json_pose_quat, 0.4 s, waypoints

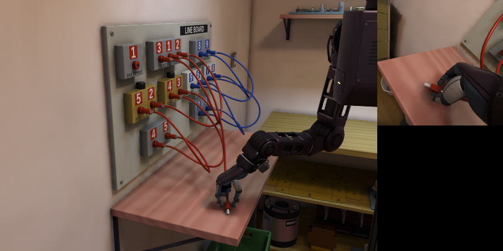R 389 47 22, -3 13 -99, 98 18 0, 12, tips 12 22 104, 12 57 105, 5 37 62, -9 34 56, -18 33 50. Base. Camera 298 962 547, 21 -93 -30, -98 -22 0
{"arm": {"position": [0.389, 0.047, 0.022], "rotation": [0.051, -0.638, -0.767, -0.042], "gripper": 0.012, "thumb": [0.012, 0.022, 0.104], "index": [0.012, 0.057, 0.105], "middle": [0.005, 0.037, 0.062], "ring": [-0.009, 0.034, 0.056], "little": [-0.018, 0.033, 0.050]}, "base": [0.000, 0.000, 0.000]}

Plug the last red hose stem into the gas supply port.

{"arm": {"position": [0.388, 0.047, 0.022], "gripper": 0.003, "thumb": [0.013, 0.029, 0.104], "index": [0.013, 0.050, 0.105], "little": [-0.017, 0.033, 0.050]}}
